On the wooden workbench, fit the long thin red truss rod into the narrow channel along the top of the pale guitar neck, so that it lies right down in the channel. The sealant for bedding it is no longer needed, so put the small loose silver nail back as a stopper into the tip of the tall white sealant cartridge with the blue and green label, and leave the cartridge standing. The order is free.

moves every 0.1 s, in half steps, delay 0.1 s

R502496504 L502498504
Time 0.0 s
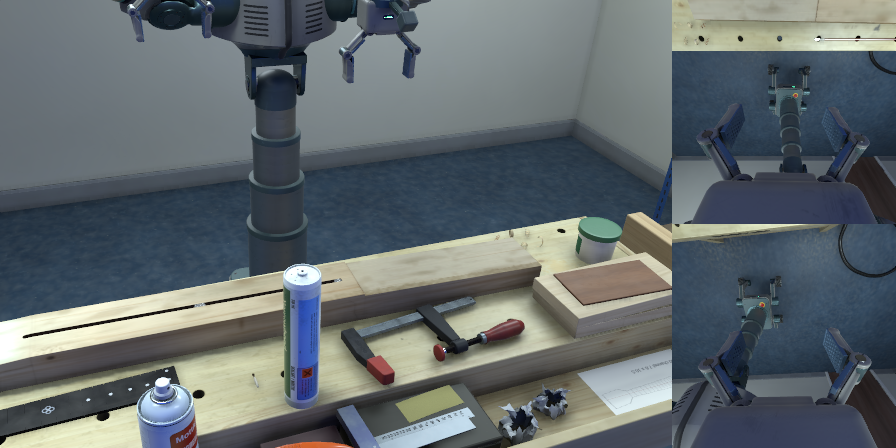C531 R434580531499600499405499469096e363541563 L520594529501600500405501469096e574557586

B504499500
B516498500
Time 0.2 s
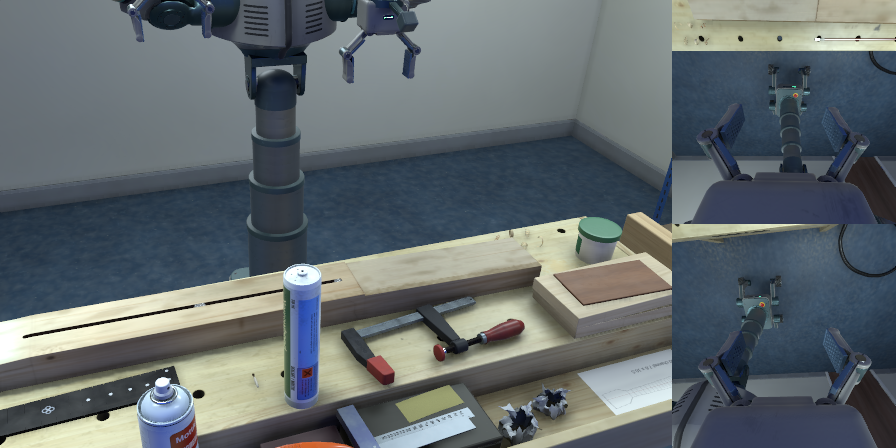C531 R434580531500600499405499469096e363541562 L520594529501600500405501469096e574557586

B531496500
B543494500
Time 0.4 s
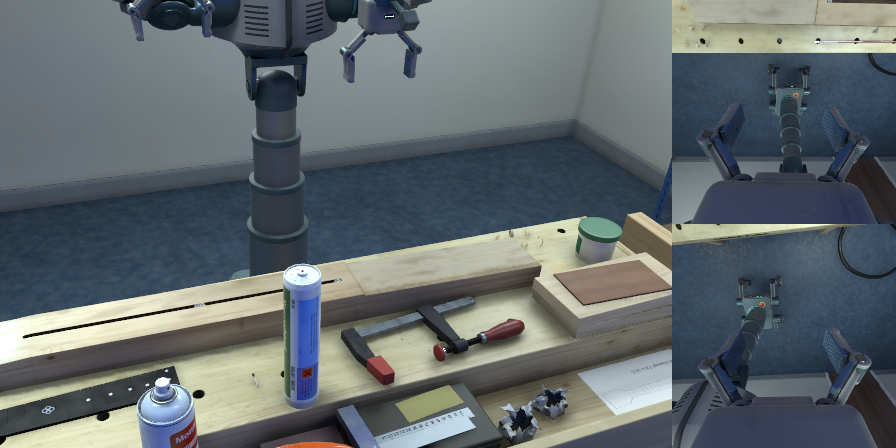C531 R435580527500600499405499469096e364541556 L521593524501600499405501469096e575557579

B552493500
B556493499
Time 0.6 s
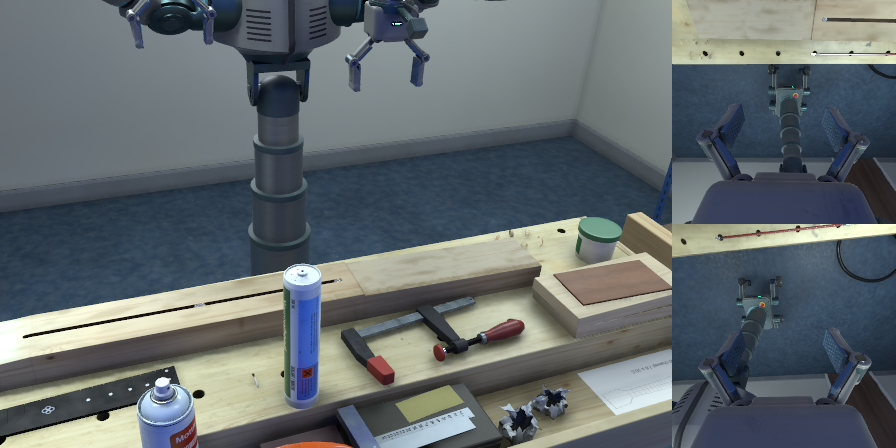C531 R438580514499600499405499469096e366541545 L524594511501600500405501469096e577558569

B555493499
B549494500
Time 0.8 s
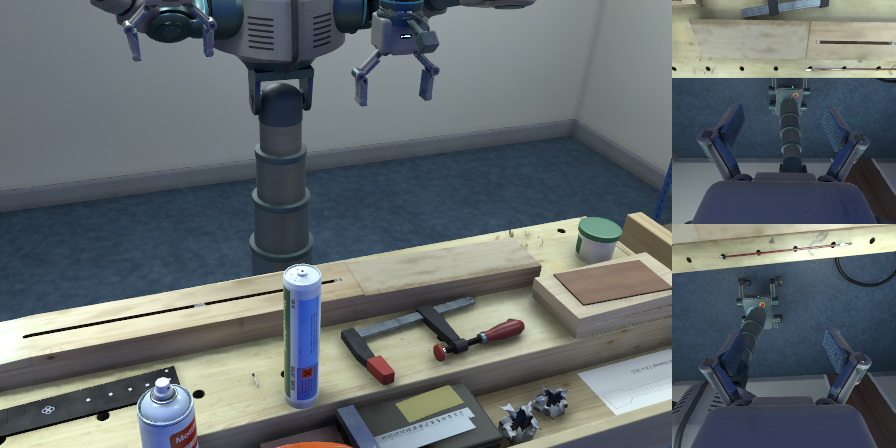C531 R440581501499600500405499470096e368541533 L525594498501600501405501469096e579558556

B538496500
B523497500
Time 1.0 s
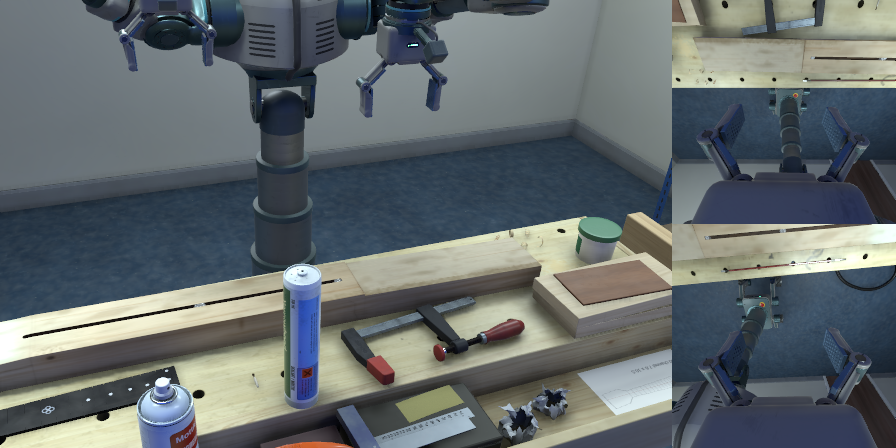C531 R441581492500600500405500470096e370541525 L527594489501600501405501469096e581557548

hold
hold
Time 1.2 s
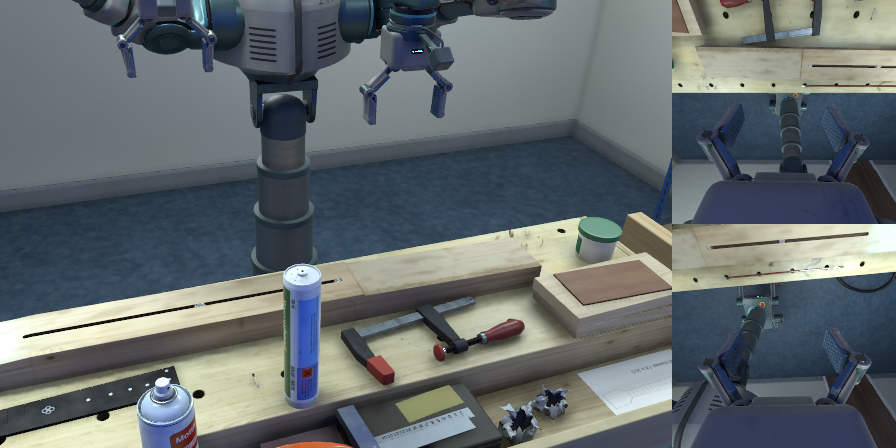C531 R442581489499600500405500470096e370541522 L527594487501600501405501469096e581557546

hold
hold
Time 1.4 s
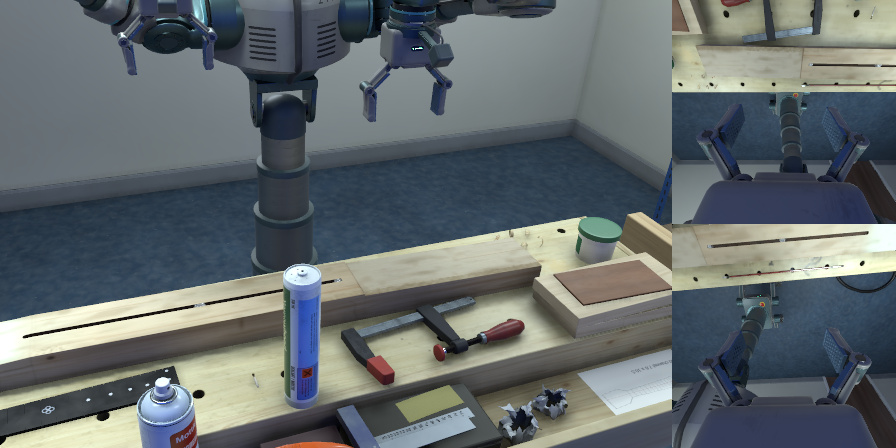C531 R442580492500600499405499469096e370541522 L527593489501600500405501469096e582557546

hold
hold
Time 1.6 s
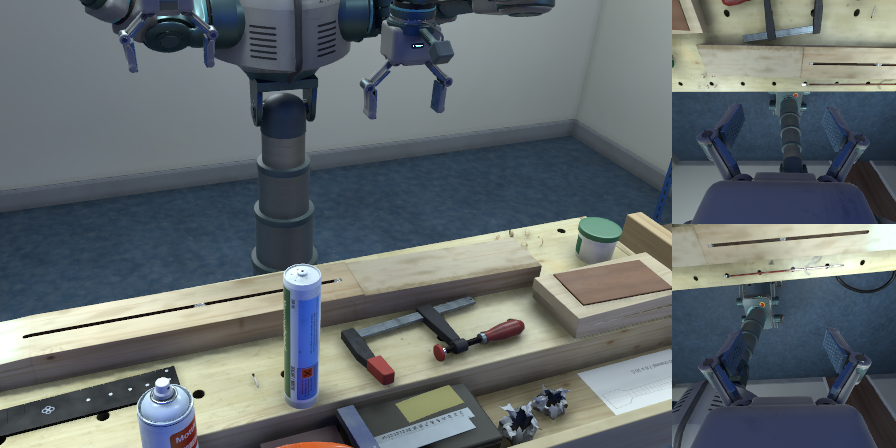C531 R442580491499600499405499469096e370541523 L528594489501600500405501469096e581557546

hold
hold
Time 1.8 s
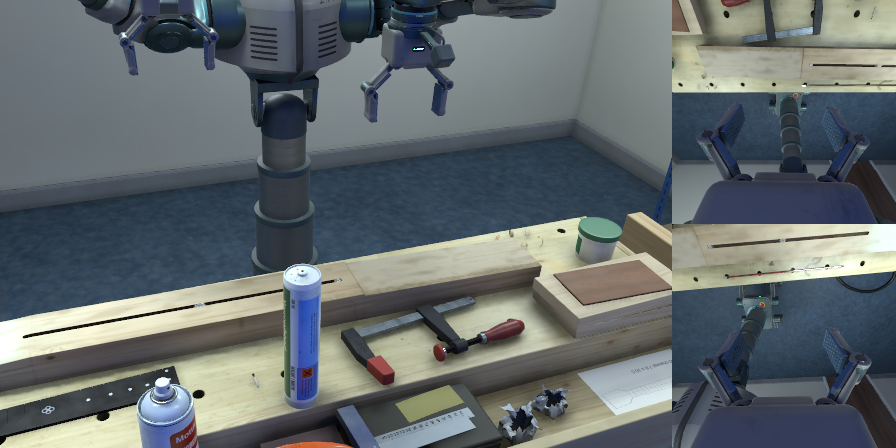C531 R442580491499600500405499470096e370541523 L527594488501600500405501469096e581557546

hold
hold
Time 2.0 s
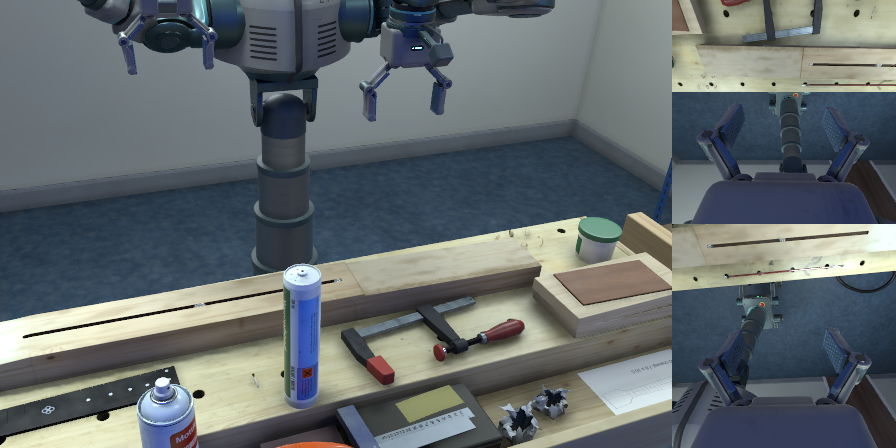C531 R441580491500600499405499470096e370541523 L527594489501600500405501469096e581557546

R519504483496500500484
R536510462492498497500
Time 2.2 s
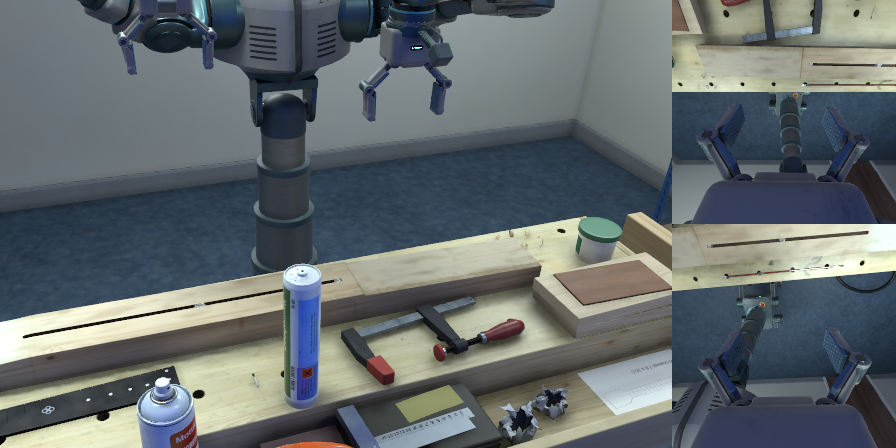C531 R443581489500600498405499470096e371541522 L527594489501600500405501469096e581557546

R551516442489498496500
R561522431485498496500e550492465
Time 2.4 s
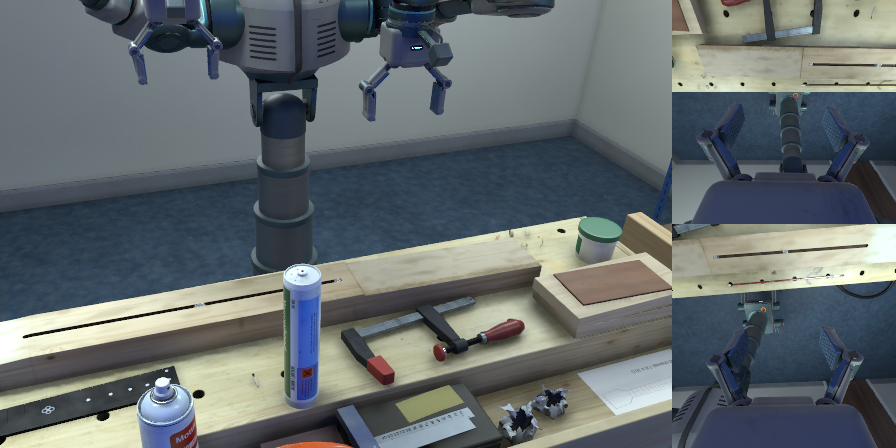C531 R448583483501600495405500469080e375540518 L527594489501600500405501469096e581557546

R565524425484498494500e554492465
R563522426483498492500e554498465
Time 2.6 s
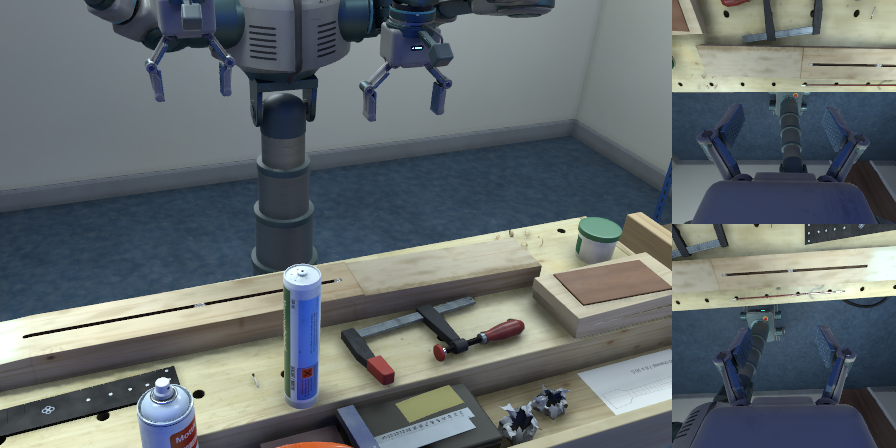C531 R455586475503599490405500468080e381539515 L527594488501600500405501469096e581557546

R563522426482498493500e556504464
R563522426482498495500e559508465
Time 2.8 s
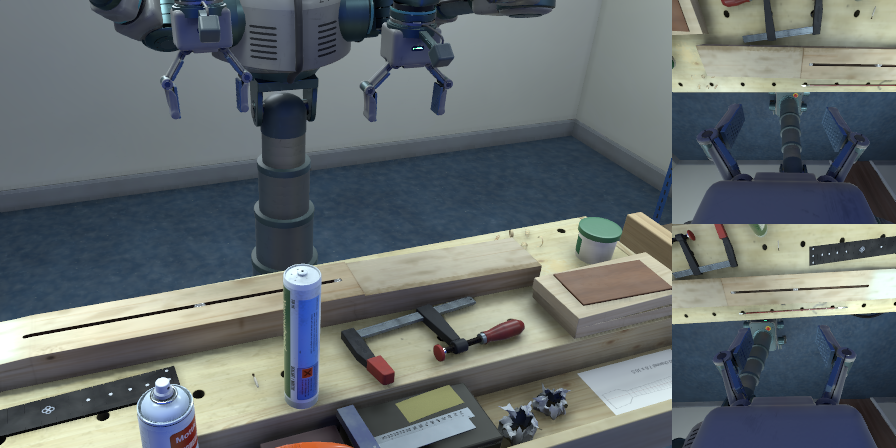C531 R462588467505599484406500467080e387539511 L527594488501600500405501469096e581557546

R563524426482498495500e561512464
R563526426483498492500e562514466
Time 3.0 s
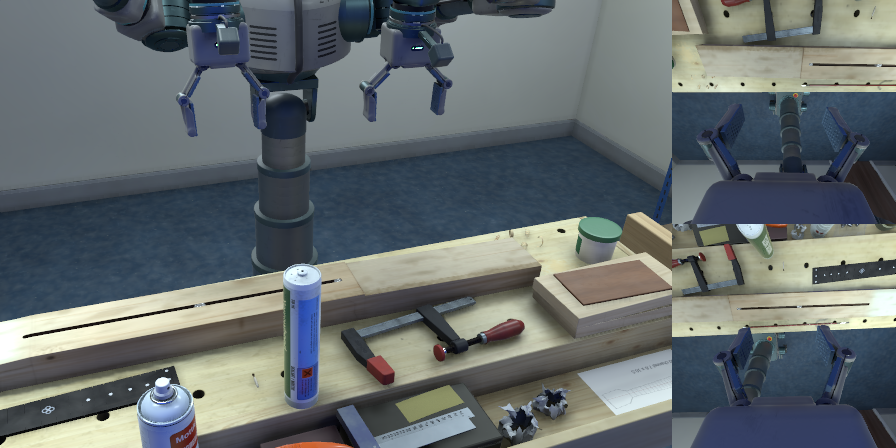C531 R468591458507598479406499467080e394540508 L527594488501600500405501469096e581557546

R564528428483496492500
R562530429484498494500
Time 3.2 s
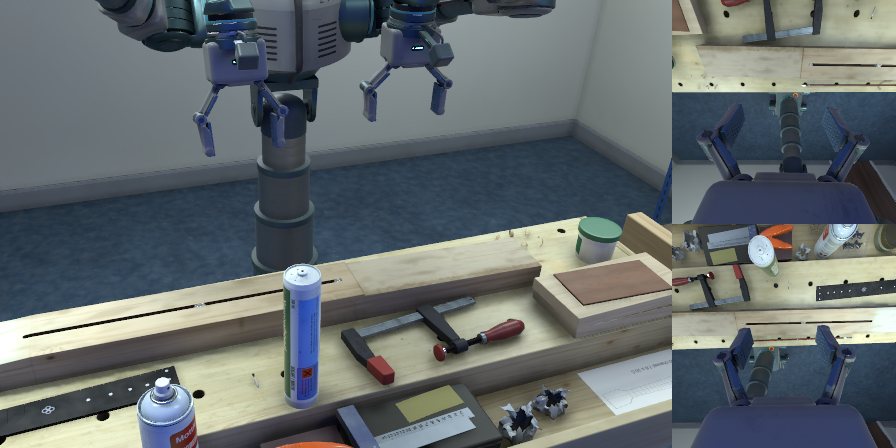C531 R475595450510596474406500465080e400542504 L527594488501600500405501469096e581557546

R561534429484498494500
R558542433487498495500
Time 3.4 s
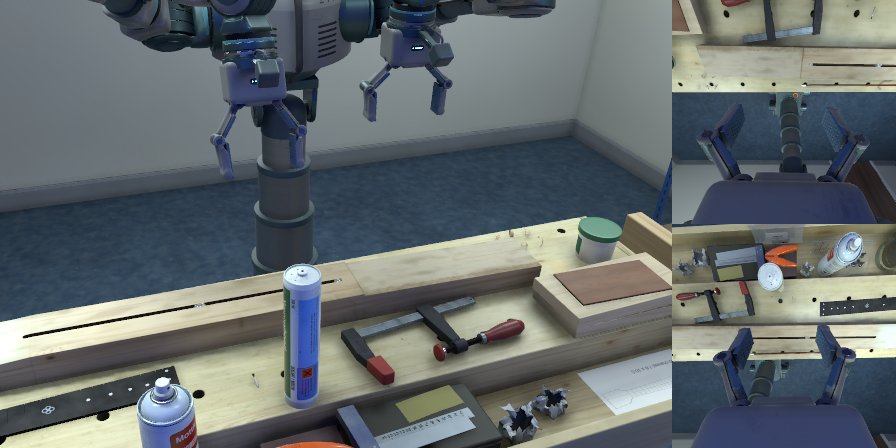C531 R482598442511595470406500465080e407545501 L527594488501600500405501469096e581557546

R552556440489498496500
R543566450
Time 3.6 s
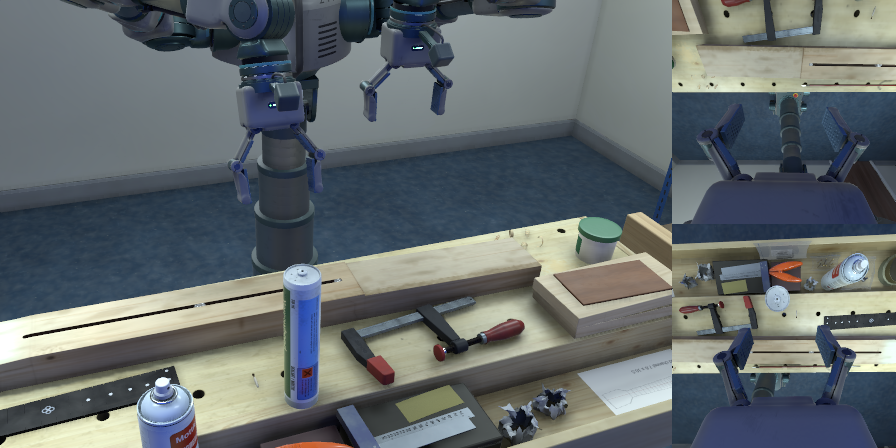C531 R487605435513594467407500464080e414549498 L527594488501600500405501469096e581557546

R532558464495500498500
R521542478
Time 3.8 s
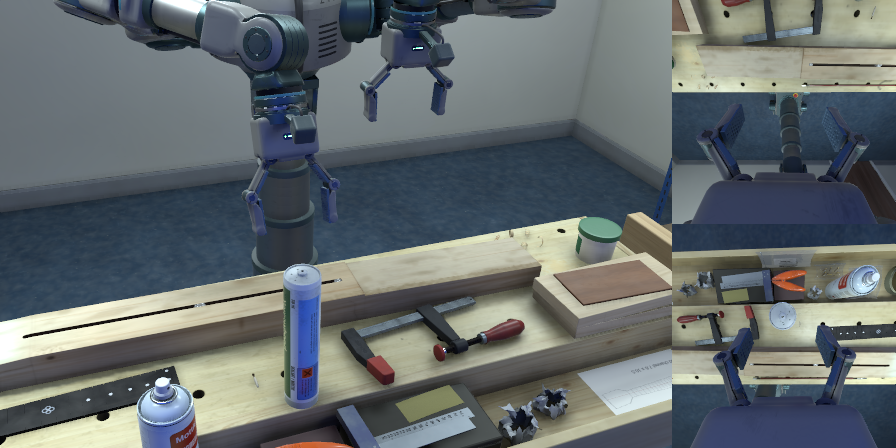C531 R491612431513593466407500464080e419554496 L527594488501600500405501469096e581557546

R511522491
R505510498
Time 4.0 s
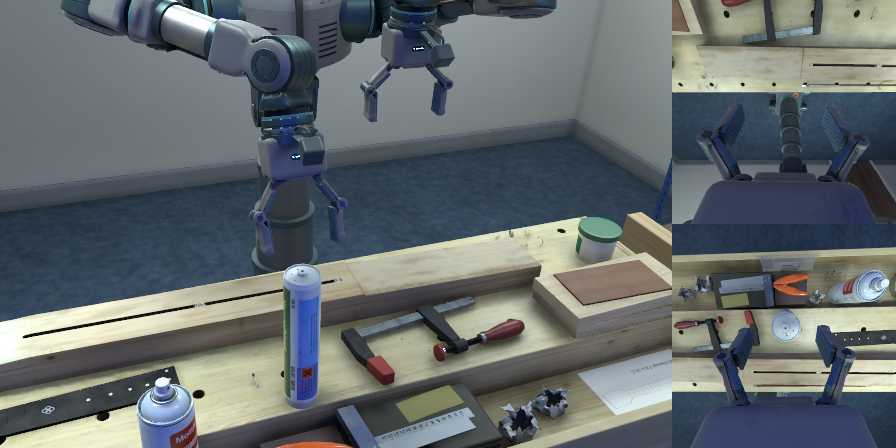C531 R493615429513593465407500464080e421555495 L527594488501600500405501469096e581557546

hold
hold
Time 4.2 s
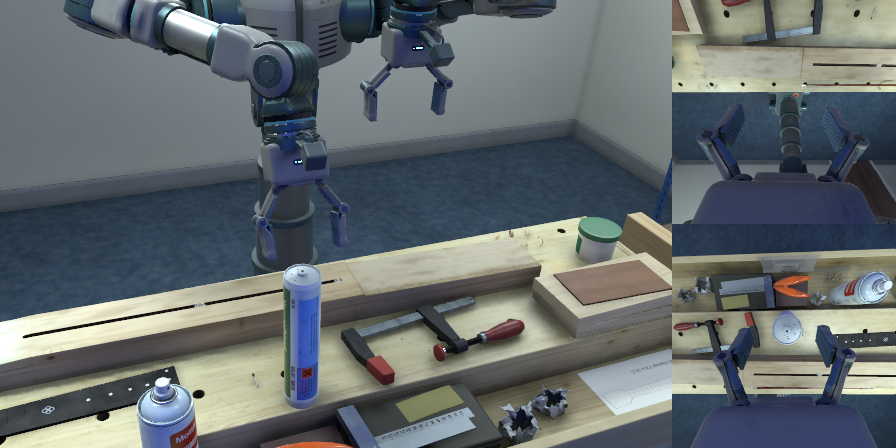C531 R493615429513593465407500464080e421556495 L527594489501600500405501469096e581557546

hold
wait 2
R498494505
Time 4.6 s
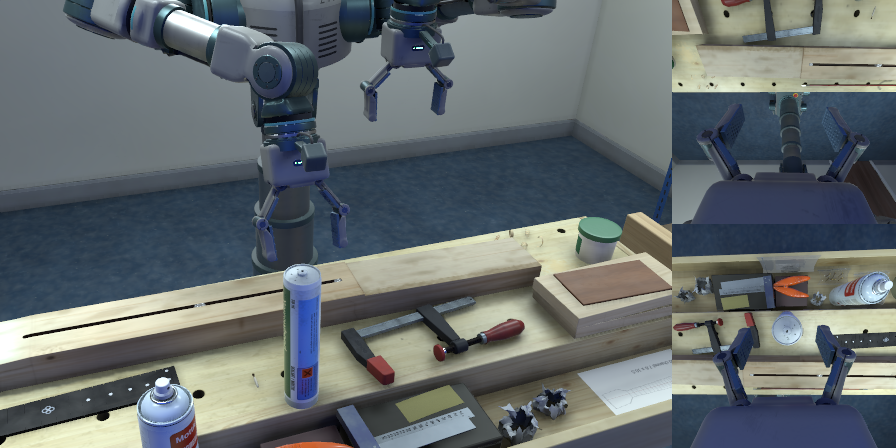C531 R493615429514593465407500464080e421556495 L527594489501600500405501469096e581557546

hold
R498494505
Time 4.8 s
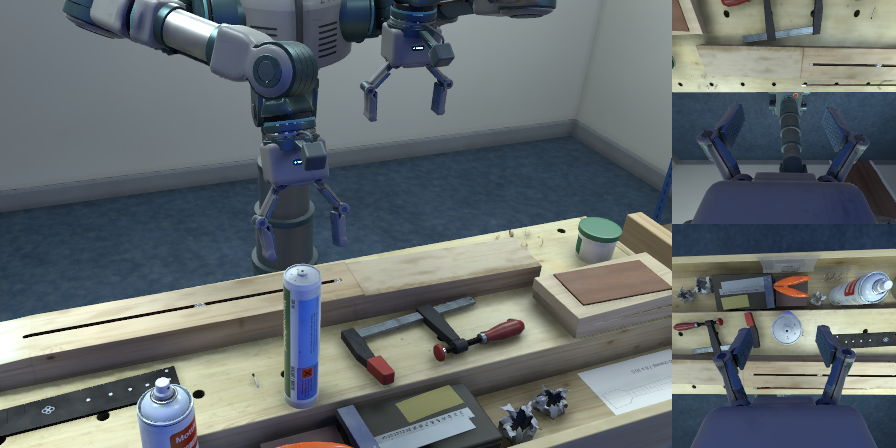C531 R493615429514593465407500464080e420556495 L527594489501600500405501469096e581557546

hold
hold
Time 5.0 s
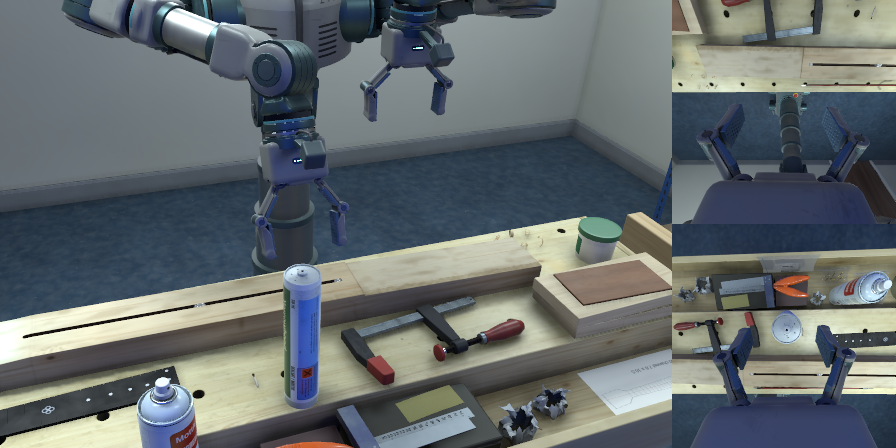C531 R493615429514593465407500464080e420555495 L527594489501600500405501469096e581557546

R498514501500500500486e512506497
R496532502
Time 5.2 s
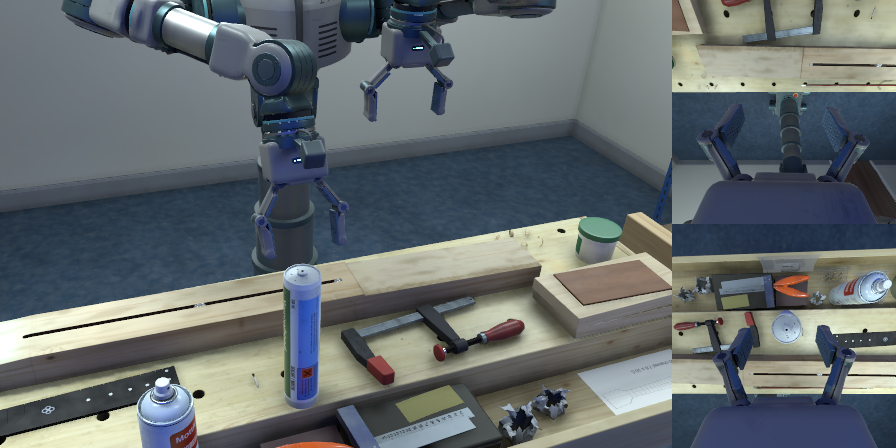C531 R493616429513593465407500464080e421555495 L527594489501600500405501469096e581557546

R496546502
R496554502
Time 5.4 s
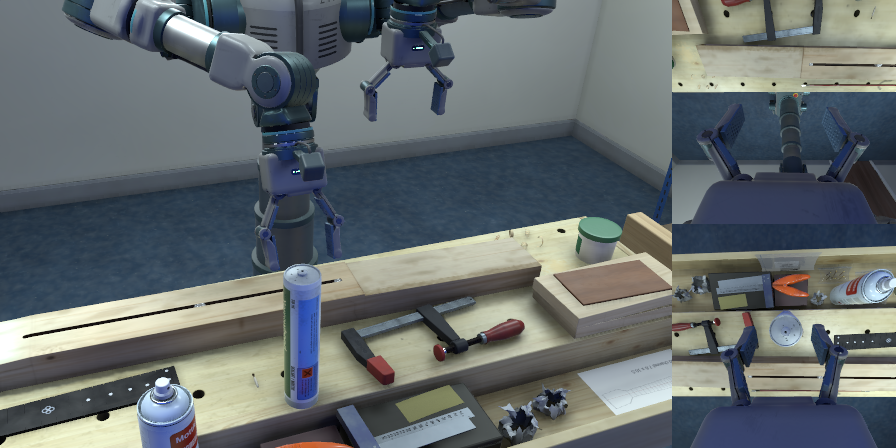C531 R492621429513593465407500464066e420557494 L527594489501600500405501469096e581557546

R499548503
R499536503
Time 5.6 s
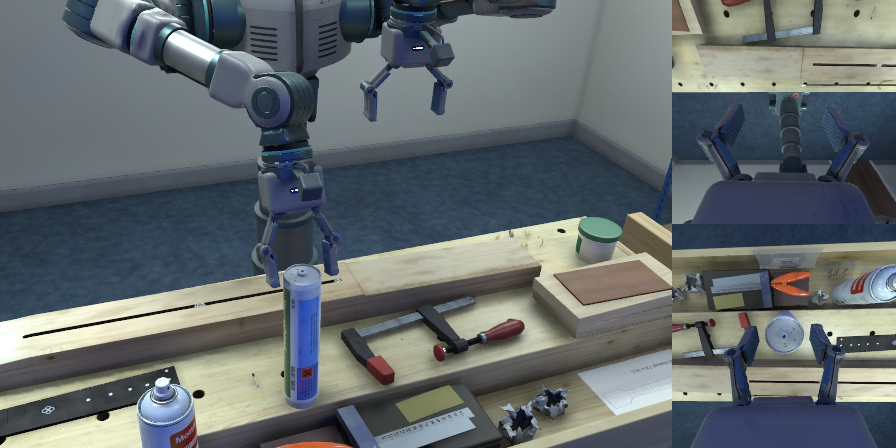C531 R492627429513593465407500464066e421560494 L527594488501600500405501469096e581557546

R499518503
R500508504
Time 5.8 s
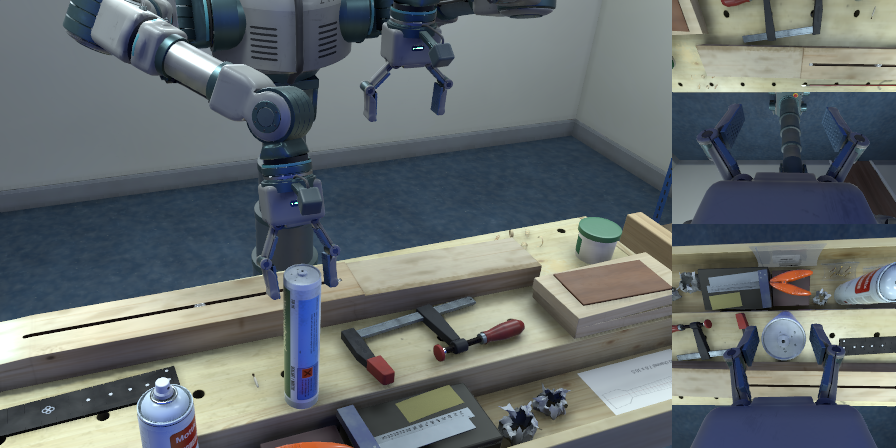C531 R492630429513593465407500464066e421561493 L527594488501600500405501469096e581557546

R500502504500502500500
R499498503
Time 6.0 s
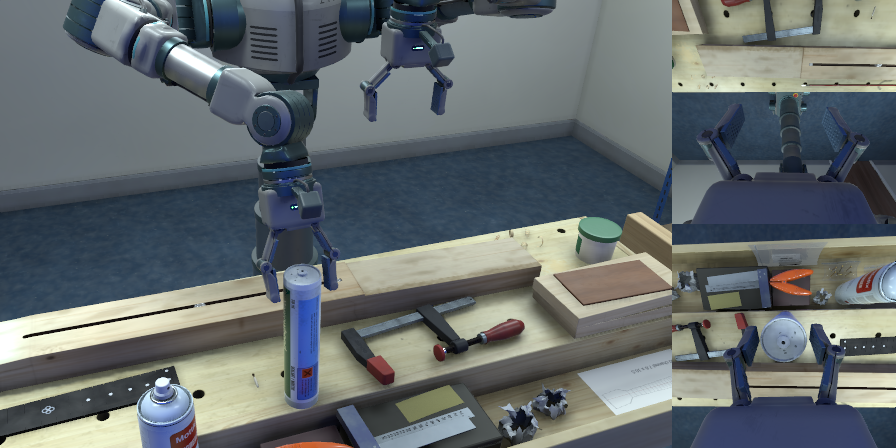C531 R492631429513593465407500464066e421562493 L527594489501600500405501469096e581557546

R499496503500500500500
R501496502500500500460
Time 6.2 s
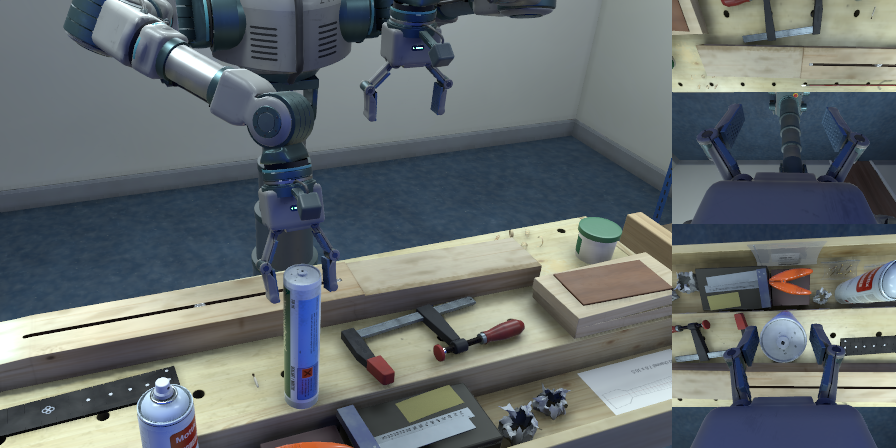C531 R492631429513593465407500464066e421562493 L527594489501600500405501469096e581557546

R501496502500500500460
R500496504500500500460
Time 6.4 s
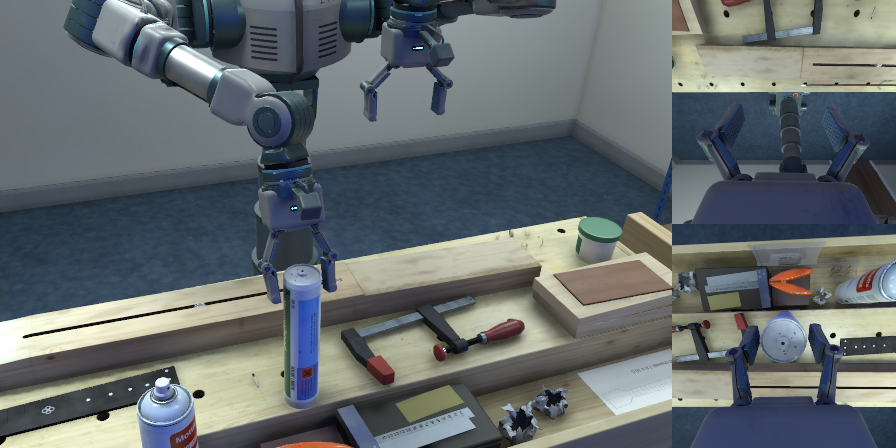C531 R492631429513593465407500464049e421562493 L527594489501600500405501469096e581557546

R500496504500500500460
R499496503500500500490
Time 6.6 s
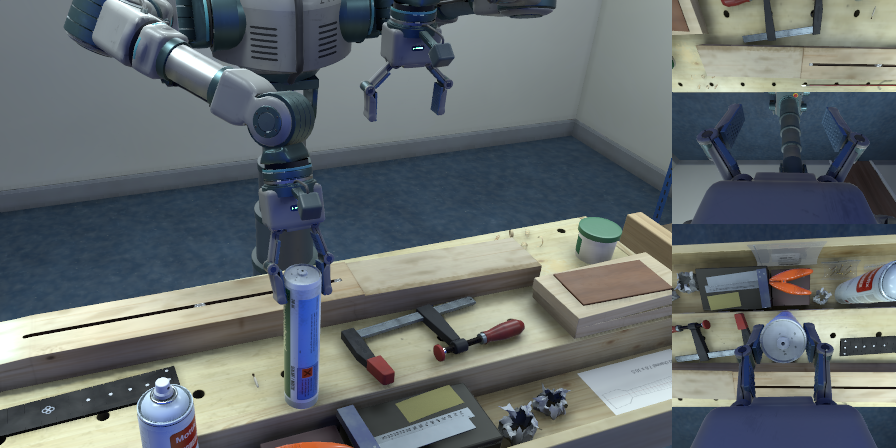C531 R492631429513593465407500465049e421562493 L527594488501600500405501469096e581557546

R499496503500500500490
R500496504500500500490
hold
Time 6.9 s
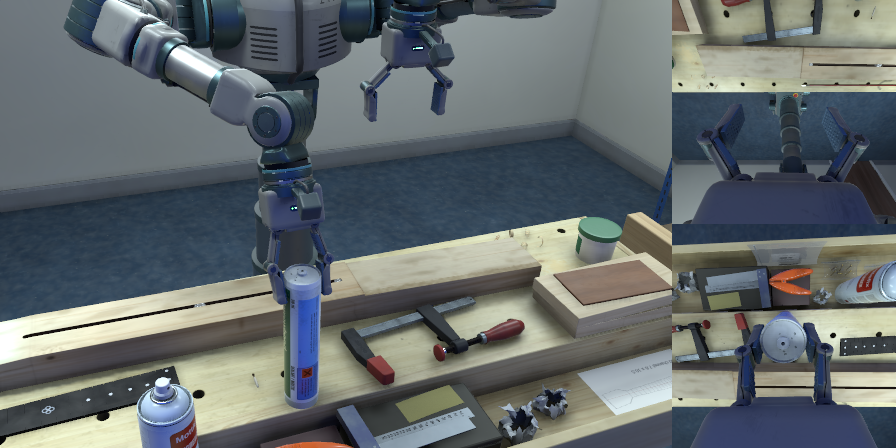C531 R492631429513593465407500465048e421562493 L527594488501600500405501469096e581557546

hold
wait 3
R499490503
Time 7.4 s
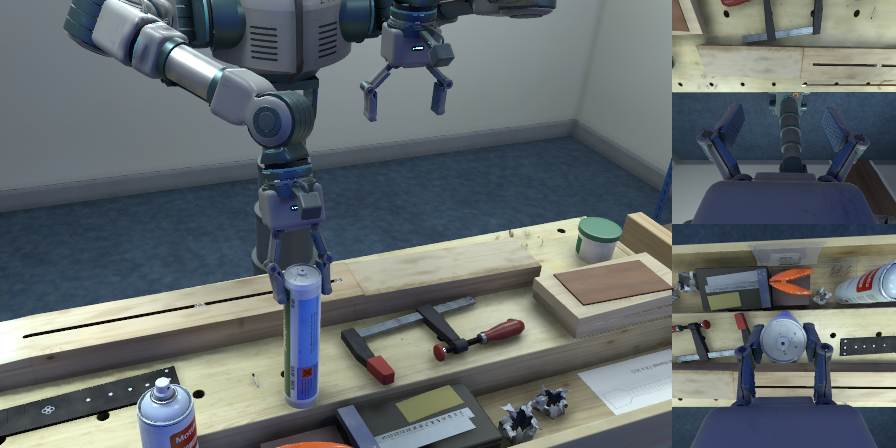C531 R492631429513593465407500465048e421562493 L527594488501600500405501469096e581557546

R502486504
R507484506
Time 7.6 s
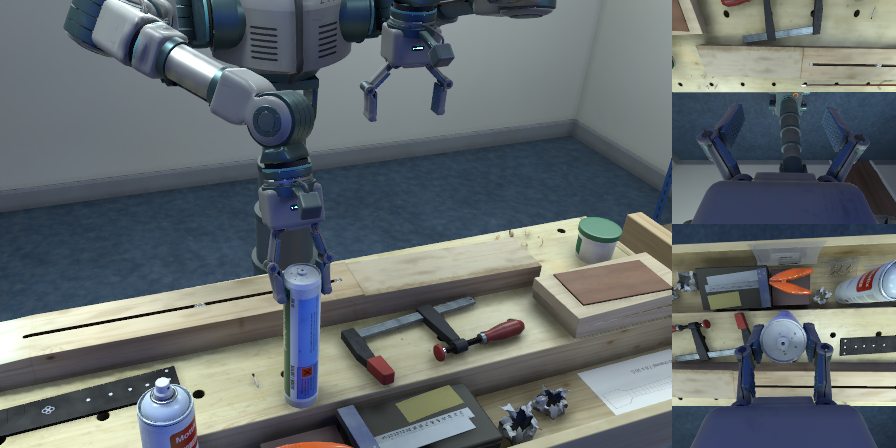C531 R492630429513593466407500464048e421561493 L527594488501600500405501469096e581557546

R512488508
R513494510
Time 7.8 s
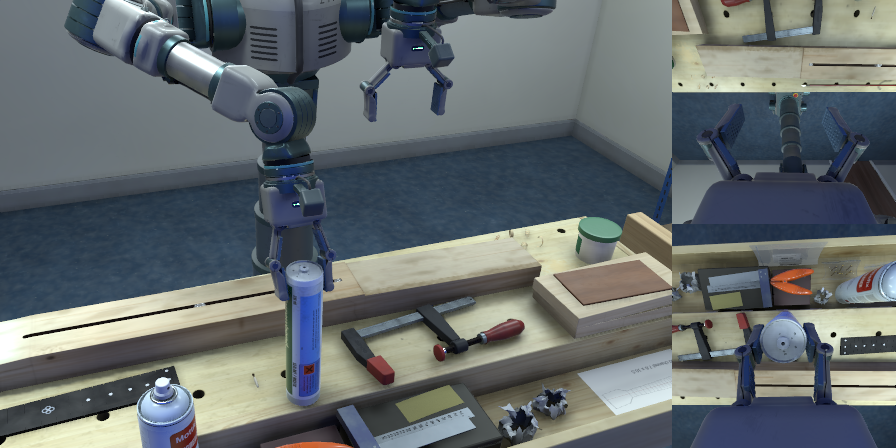C531 R493629429513593465406500465048e422561493 L527594488501600500405501469096e581557546

R513498510
R510502507
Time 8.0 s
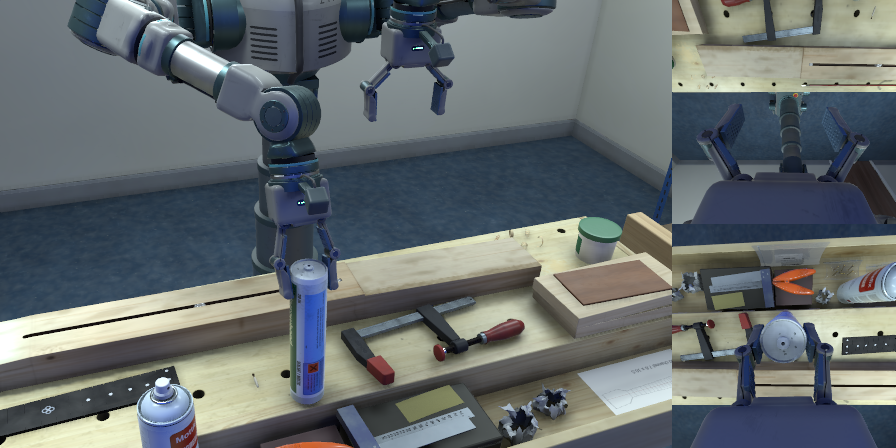C531 R495630430513593465406500465048e423561493 L527594488501600500405501469096e581557546

R504506505500500500522
R500504504
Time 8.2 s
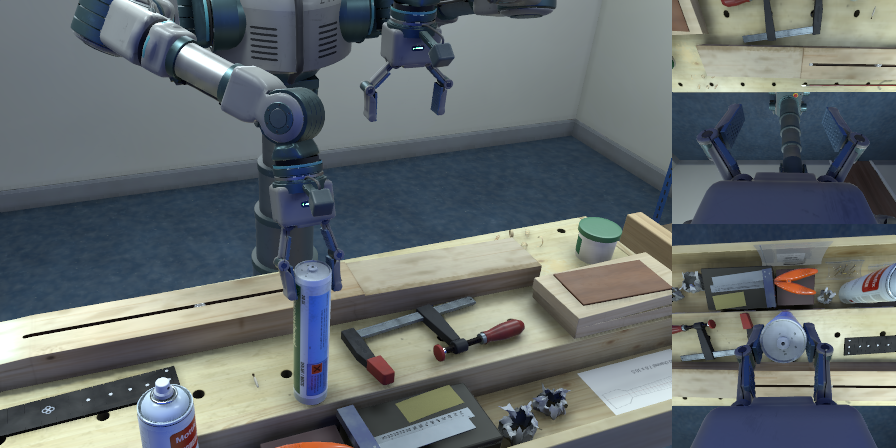C531 R495631430513593465406500465052e423562493 L527594488501600500405501469096e581557546

hold
hold
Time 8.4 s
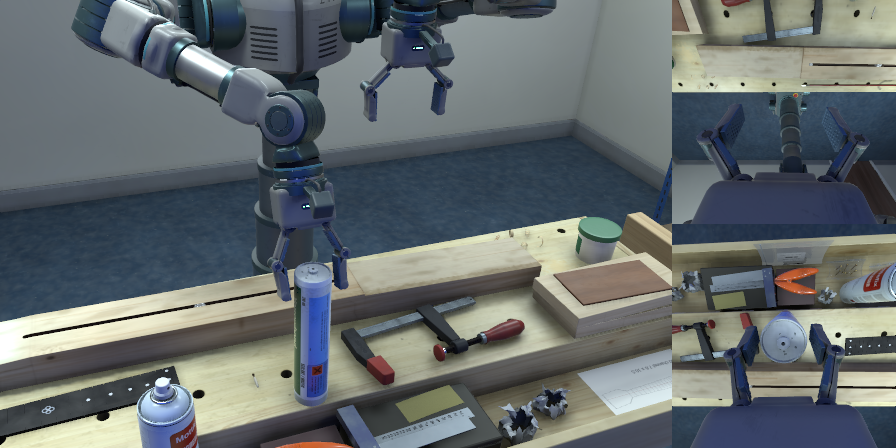C531 R495631430513593465406500465071e423562493 L527594489501600500405501469096e581557546

R499498503
hold
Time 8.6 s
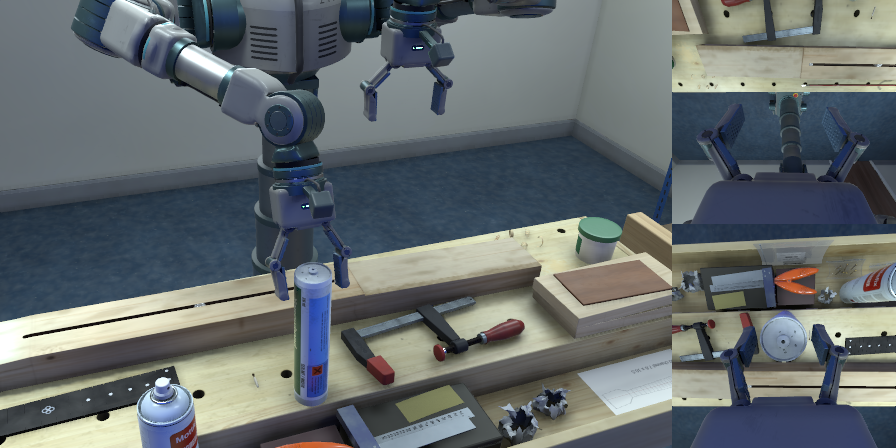C531 R495631430513593465406500465071e423562493 L527594489501600500405501469096e581557546

hold
hold
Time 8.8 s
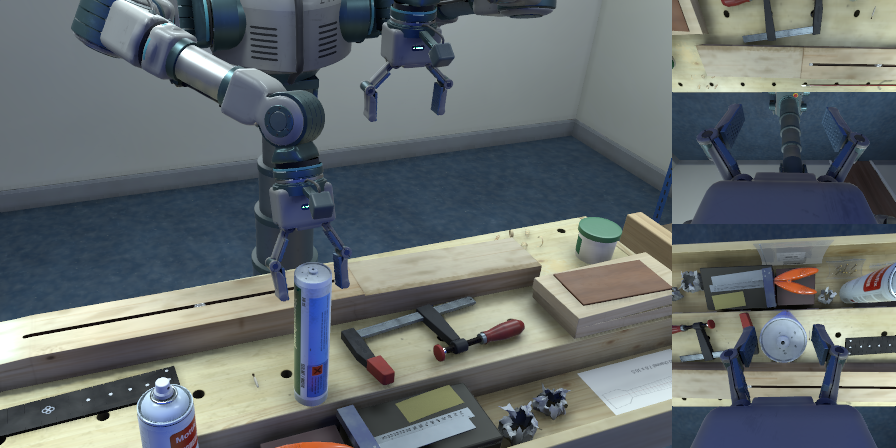C531 R495631430513593466406500465071e423562493 L527594488501600500405501469096e581557546

hold
R489494529
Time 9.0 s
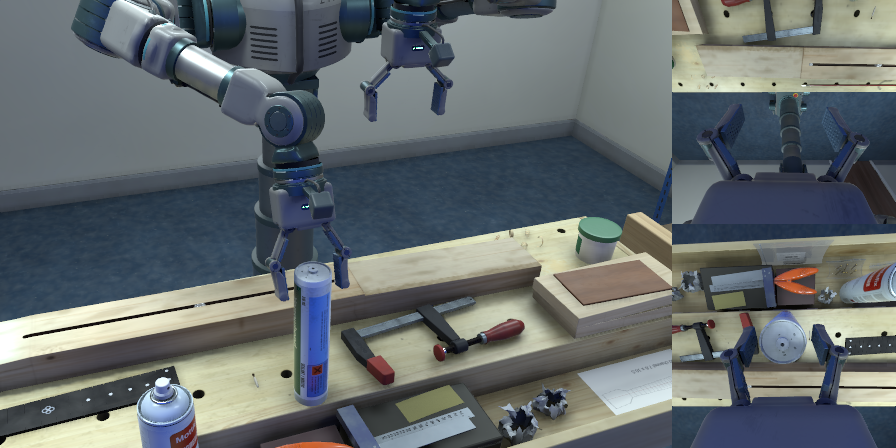C531 R495631430513593466406500465071e423562493 L527594489501600500405501469096e581557546

R476490554
R450490566505500502500
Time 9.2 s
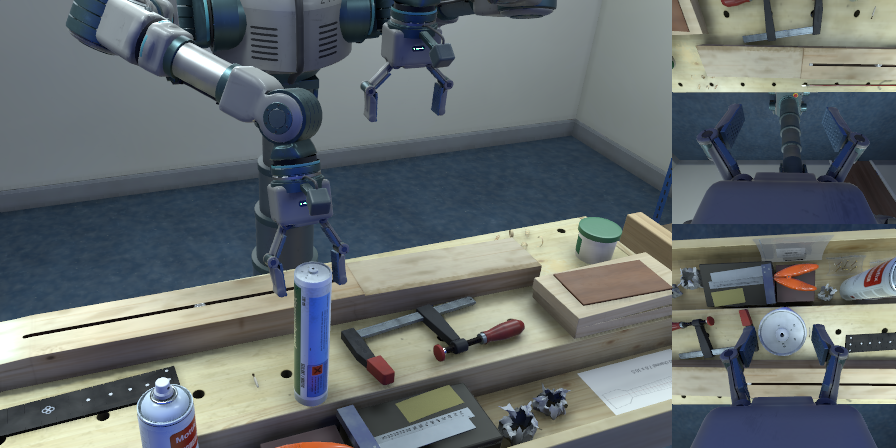C531 R493630435513593465406500465071e418559494 L528594488501600500405501469096e581557546

R425496564513500505500e439480512
R407508546524500509500
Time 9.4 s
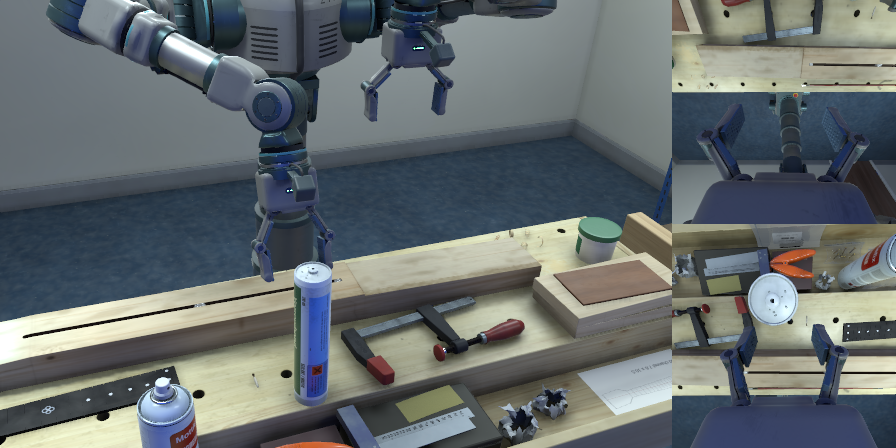C531 R485630442512594469406500465071e411556495 L527594489500600500405501469096e581557546

R403522523531500510460
R430546500534498511460
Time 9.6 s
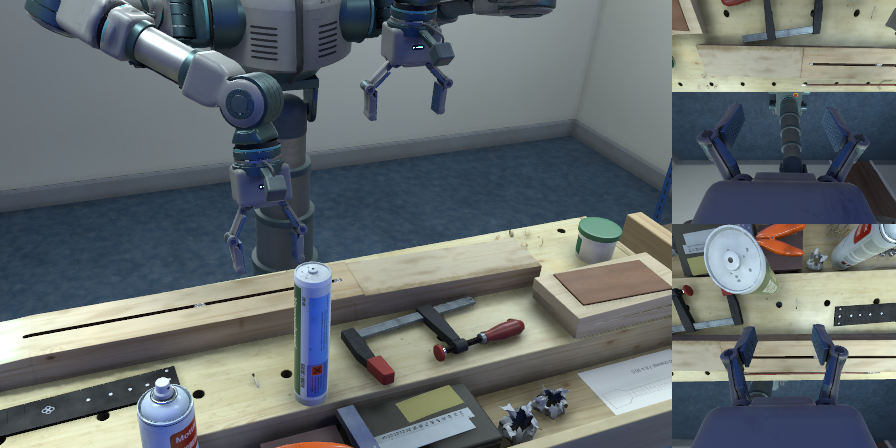C531 R475632445508597479406500465067e404558496 L527594489501600500405501469096e581557546

R467570484532498514460
R501590478527500512473
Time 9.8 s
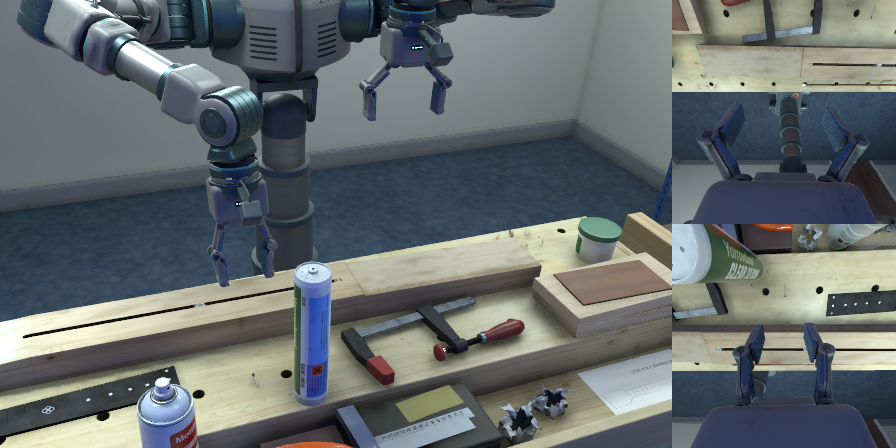C531 R470640443504600491407500464032e407564494 L527594489501600500405501469096e581557546

R520596480518500507500
R522584490508500503500
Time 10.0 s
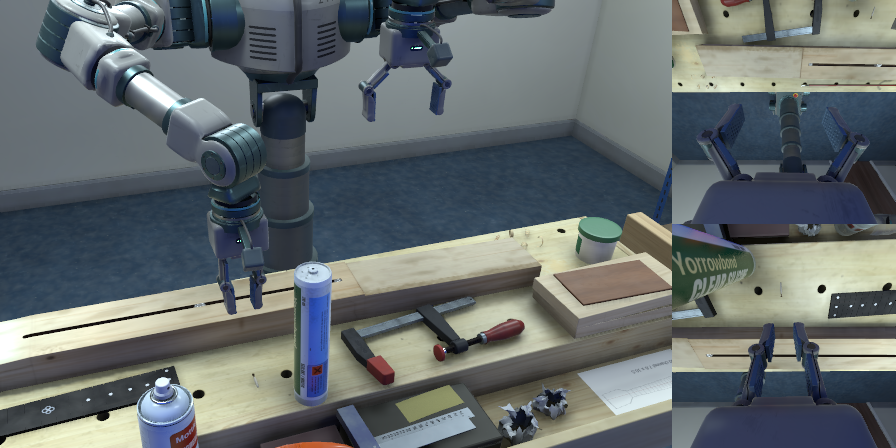C531 R472651440501600500407500464025e414572491 L527594488501600500405501469096e581557546

R514566498501500502500
R507544501
